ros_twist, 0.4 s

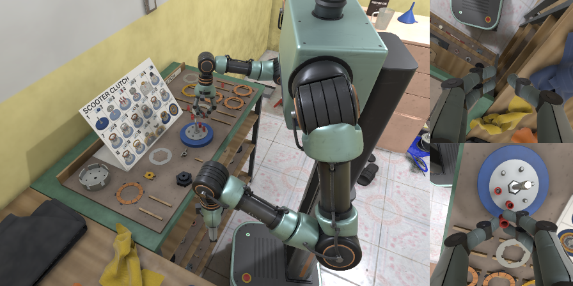R 390 -304 105, 5 14 -99, 100 2 6, 3, tips 0 -10 144, 12 10 146, -12 9 146. L 287 277 159, 0 -1 -100, -17 98 -1, 17, tips 0 18 146, 12 -16 147, -12 -16 147. Base. Camera 227 693 940, 8 -70 -71, -99 -11 -1

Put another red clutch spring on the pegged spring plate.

right_twist: {linear: {x: -0.055, y: 0.133, z: -0.026}, angular: {x: 0.01, y: -0.01, z: 0.45}}
right_gripper: {position: 0.000}
right_thumb: {thumb_x: 0.000, thumb_y: 0.000, thumb_z: 0.000}
right_index: {index_x: 0.000, index_y: 0.000, index_z: 0.000}
right_middle: {middle_x: 0.000, middle_y: 0.000, middle_z: 0.000}
left_twist: {linear: {x: 0.000, y: 0.001, z: 0.000}, angular: {x: 0.00, y: 0.00, z: 0.00}}
left_gripper: {position: 0.017}
left_thumb: {thumb_x: 0.000, thumb_y: 0.000, thumb_z: 0.000}
left_index: {index_x: 0.000, index_y: 0.000, index_z: 0.000}
left_middle: {middle_x: 0.000, middle_y: 0.000, middle_z: 0.000}
cmd_vel: {linear: {x: 0.000, y: 0.000}, angular: {z: 0.000}}
